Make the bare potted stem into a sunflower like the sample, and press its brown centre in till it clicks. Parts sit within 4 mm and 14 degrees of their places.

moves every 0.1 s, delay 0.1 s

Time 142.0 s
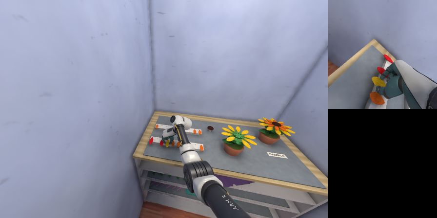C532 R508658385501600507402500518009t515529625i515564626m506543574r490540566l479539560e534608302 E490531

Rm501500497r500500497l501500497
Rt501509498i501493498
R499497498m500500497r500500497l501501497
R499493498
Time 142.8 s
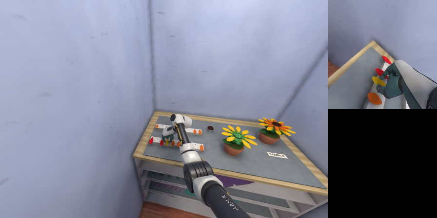C532 R508654385501600507402500518006t515532624i515563625m507543568r490541560l479540554e534608301 E490531

R501481499499500500500
R504479499
R513478498
R522475497499502501500
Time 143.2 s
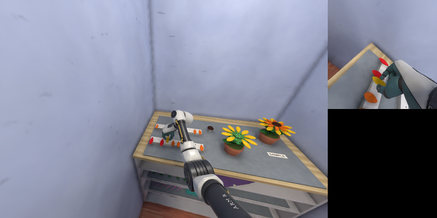C532 R509647385501600506402500518006t515532624i515563625m506543567r490541560l479541554e534607302 E490531

R535473495499503501500
R544470493498504502500
R553469492498505502500t500505499i501493499m500501499r500501499
R560469490498506502500
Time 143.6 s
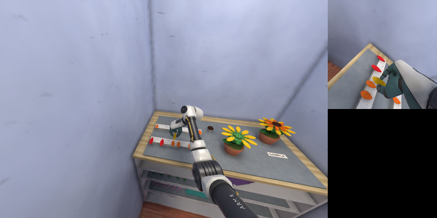C532 R523636383500600505403499522005t515533624i515563625m506543567r490541559l479541554e543608302 E490531

R564470489498506501500
R566472487497506501500
R566474486497506501500
R567476484497506501500
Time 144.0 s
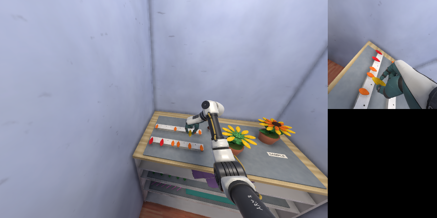C532 R545627380498600503404498529006t515532625i515562626m507544566r490542559l479541554e562606301 E490531

R567478483497506501500
R568481482497506501500
R567484481497506501500
R567486480498506500500
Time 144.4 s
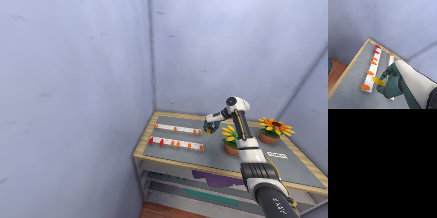C532 R575618373497600498408498538006t515532625i515562626m507544566r490542559l479541554e583600296 E490531

R561489481498506500500
R556492481498506500500
R549495482498505500500
R542499484498504499500
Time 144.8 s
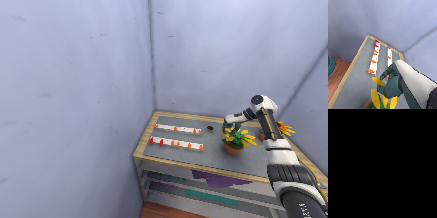C532 R599615366496600496411498546006t515532625i515562626m507544566r490542559l479541554e598592289 E490531

R533503486498503499500
R525506489
R516508492
R507508495500501499500
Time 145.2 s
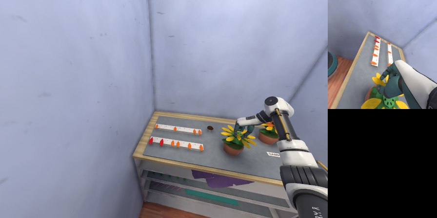C532 R611617361496600494413500549006t515532625i515562626m507544566r490542559l479541554e604588285 E490531

R501506497
hold
hold
hold
hold
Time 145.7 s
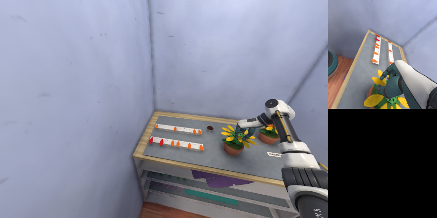C532 R613619361497600494413500549006t515532625i515562626m507544566r490542559l479541554e605588284 E490531

hold
hold
hold
R498498498
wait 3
R498499498
R498501498
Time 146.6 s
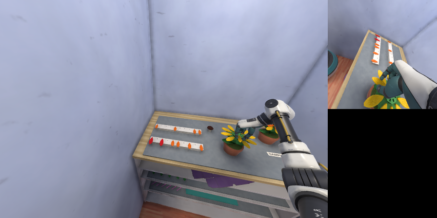C532 R613619361497600494413500549006t515532625i515562626m507544566r490542559l479541554e605588284 E490531

R498503498
R499505498
R499505499
R499505499
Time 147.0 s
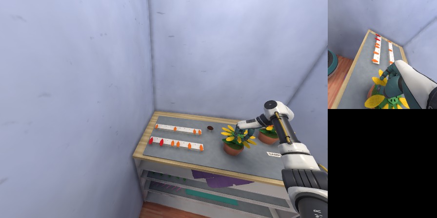C532 R612621360497600494413500549006t515532625i515562626m507544566r490542559l479541554e605589283 E490531

R498504499
R499504498
R499504498
R499504498
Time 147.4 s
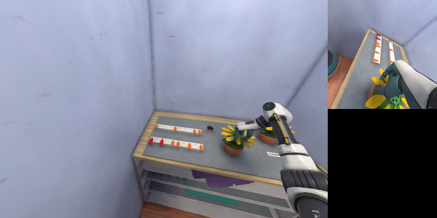C532 R613624361497600494413500549006t515532625i515562626m507544566r490542559l479541554e604590283 E490531

R498504498
R499504499
R499504499
R499503499
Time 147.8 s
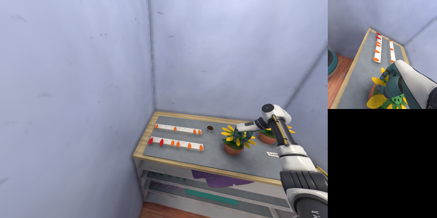C532 R612626361497600494413500549006t515532625i515562626m507544566r490542559l479541554e604591283 E490531

R498502498
R498501498
hold
hold
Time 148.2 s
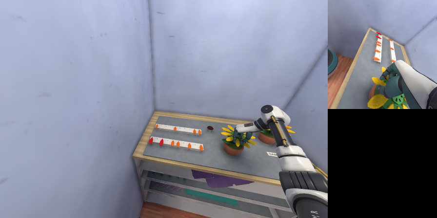C532 R612628361497600494413500549006t515532625i515562626m507544566r490542559l479541554e604591283 E490531

hold
Rt500503499i500497499
Rt499500500i500501500
Rt500498500i500502500
Rt500496500i500504500
Rt500491500i500508500m500500502r500500502l500500501
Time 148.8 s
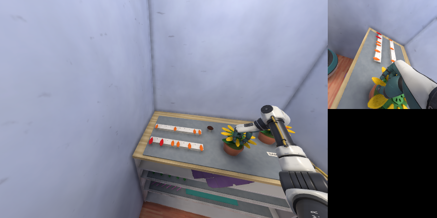C532 R612628361497600494413500549008t515531625i515563626m507544566r490542559l479541554e604591283 E490531

Rt500493500m500498504
Ri500504500m500499504l500499502
Rt500499500m500499504r500500502
Rl500500502
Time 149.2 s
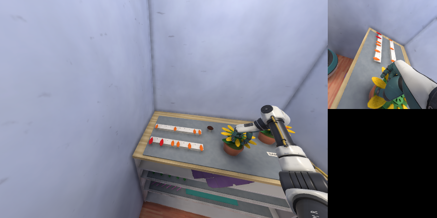C532 R612628361497600494413500549018t515523625i515571626m507543569r490542561l478541555e604591283 E490531

Rm500500502r500500502l500500502
R499495499m500500502r500500502
R499491498l500500502
R496484499m500501502r500500502
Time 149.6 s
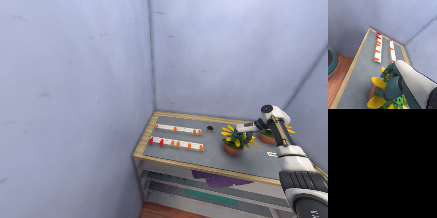C532 R612627361497600494413500549018t515523625i515570626m507543573r490542563l478540557e604591283 E490531

R491478500
R480478505501498499500r500499501l501499501
R465485509502496499500r500499501
R449495514503493499500
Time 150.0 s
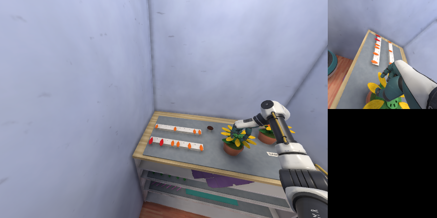C532 R609621362497600494413500549019t515523625i515570626m507543574r490541565l478540559e604590284 E490531

R438503516504492498500r500499501
R433509517504492498500
R430514517504493498500
R430517516504492499500
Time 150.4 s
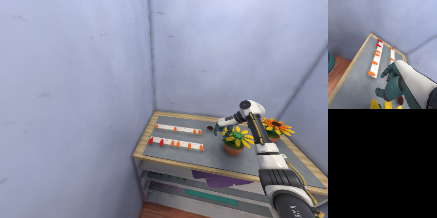C532 R588621368500600499408501540019t515523625i515570626m507544574r490540566l479539559e594598289 E490531

R430520515504492499500
R431522514504493499500
R433524513504493499500
R437525512504494499500
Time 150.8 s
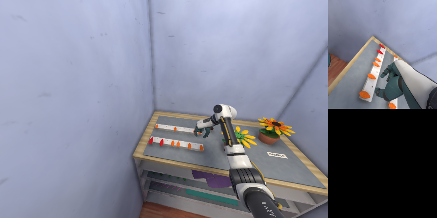C532 R558631376502600504404500530019t515523625i515570626m507544574r490540566l479539559e575608295 E490531

R443525510503494499500
R451523508503495499500
R458522507502496500500
R466520505502497500500
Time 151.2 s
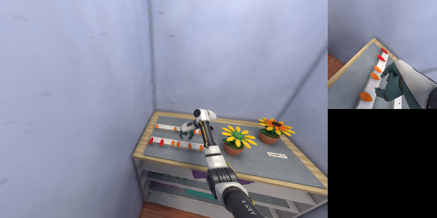C532 R537641380502600508402500522019t515523625i515570626m507544574r490540566l479539559e556612298 E490531

R475518503502498500500
R485515501
R493512500
R498506499
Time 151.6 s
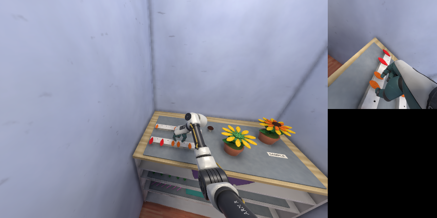C532 R528649382502600510402500520019t515523625i515570626m507544574r490540566l479539559e548613298 E490531

R499502499
hold
hold
hold
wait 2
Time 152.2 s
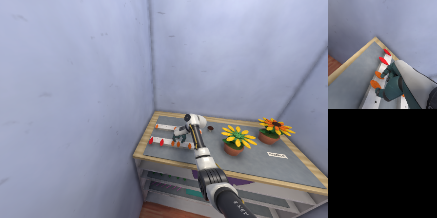C532 R528650382502599510402500520019t515523625i515570626m507544574r490540566l479539559e547614298 E490531

hold
R500498499
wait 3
R500502499t500504499i500496499
R500506499t500507499i500493499m500500497r500500498l500500498
R500511499t500503499i500497499m499500500r499500500l501500500
R499513499501501499500t500505499i500496499m500500498r500501498l500500499
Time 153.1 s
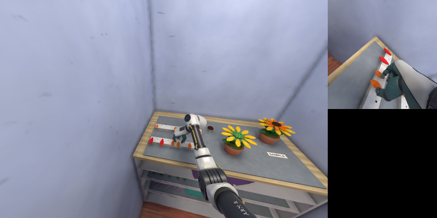C532 R528651382502599510402500520014t515526624i515567625m507544573r490540566l479539559e548614298 E490531

R499512499t500498501i499502501m500500502r500500501l500500501
R499509499t500498501l500500501
R499505499
R499504498
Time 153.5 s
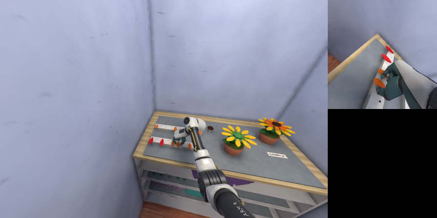C532 R528656382503599511402500521013t515527624i515567626m507543574r490540565l479539559e547614297 E490531

hold
hold
Rt500506500i501493500
hold
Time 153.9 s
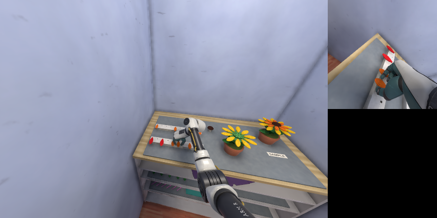C532 R528658382503599511402500521014t515527625i515568626m507543574r490540566l479539559e547615297 E490531

Rt500506500i501492500
Rt500505500i501490499
Rt500501500i501493499
Rt500505498i501491497m500500499r500500499l500500499
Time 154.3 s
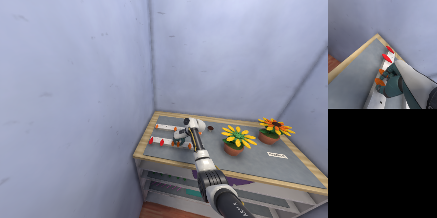C532 R528657382502599511402500521007t515532625i515563627m507543574r490540566l479539559e547615297 E490531

Rt501507498i502491497m500500497r500500497l500500497
Rt501509497i502490497
R500499499t501509498i501491498m500500497r500500497
R500496498t501508498m500500497r500500497l501501498
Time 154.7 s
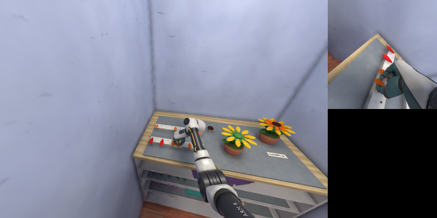C532 R528657382502599511402500521005t515533624i516561626m507544572r490540563l478539557e547615297 E490531

R500491498m500500497l501501498
R500486499500500500500
R499482499m500500497r500501498l500501498
R499481499
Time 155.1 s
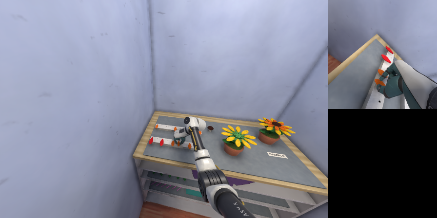C532 R528655382502599511402500521004t515533624i515560626m507544569r490540561l479540555e547615297 E490531

R500480499
R502480499
R506479499499501500500
R515476498
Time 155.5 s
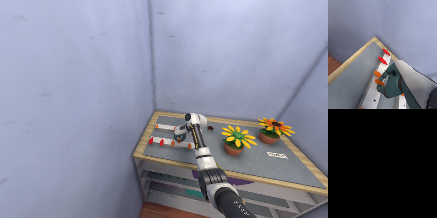C532 R529648382502599511402500521003t515533624i516559626m507544567r490541559l479541553e548614298 E490531

R525473497499502501500
R537470495499503501500
R546469493498505501500
R553467492497506501500
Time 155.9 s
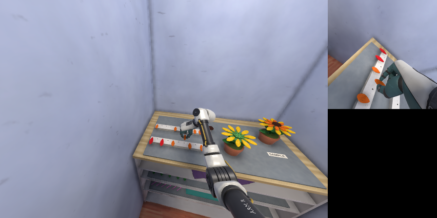C532 R540637381502600509403500524003t515533624i516559626m507544567r490541559l479541553e555612298 E490531

R558467491497506501500
R561468491497506501500
R563470490497507501500
R564472488497508501500
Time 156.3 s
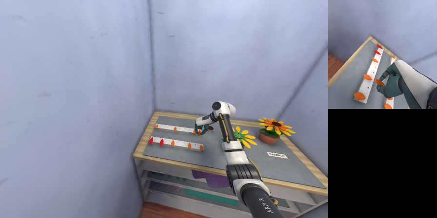C532 R560627378501600506405499531003t515533624i516559626m507544567r490541559l479541553e573606298 E490531

R564474487497508501500
R564476486497508501500
R562479486497508501500
R557483486498509501500
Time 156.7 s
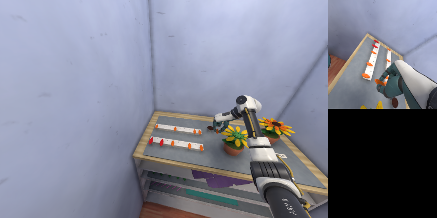C532 R588616373500600501409499542003t515533624i516559626m507544567r490541559l479541553e589596294 E490531

R550488486498508501500
R544493487498507500500
R537497488498506500500
R528504489499506500500
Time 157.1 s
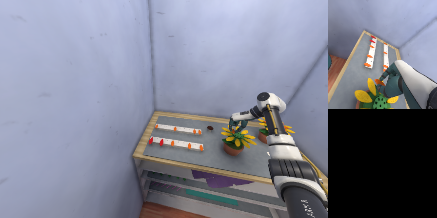C532 R608613369498600498414500551003t515533624i516559626m507544567r490541559l479541553e599588291 E490531

R519508491499504500500
R510509494
R503507497
R498503499
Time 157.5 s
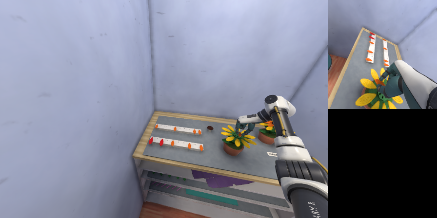C532 R615616366498600497417500555003t515533624i516559626m507544567r490541559l479541553e602586289 E490531

hold
R498498498
R499498498t502507498i501494498r499501500
hold
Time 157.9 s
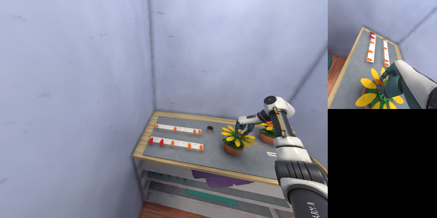C532 R615617366498600497417500555003t515533624i516559626m507544567r490541559l479541553e602587289 E490531

hold
hold
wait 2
R498498497
hold
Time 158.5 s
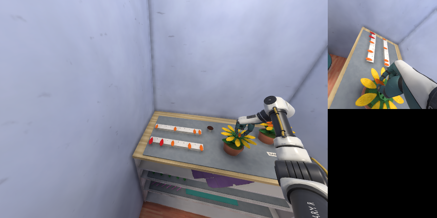C532 R615617366498600497417500555003t516534624i516559626m507544567r490541559l478541553e602587289 E490531

hold
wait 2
R498500499501499500500
R498502499501497500500
R498504499500496500500
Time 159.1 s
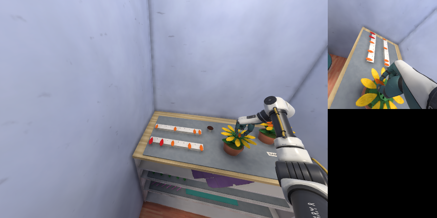C532 R615617366498600497416500555003t516534624i516559626m507544567r490541559l478541553e602587288 E490531

R499504499
R499505499500498499500
R499505498
R499505497
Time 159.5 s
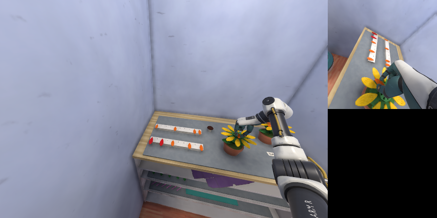C532 R615619366498600497415500552003t516534624i516559626m507544567r490541559l478541553e600587290 E490531

R499504497
R499504498
R498503499
R498504499
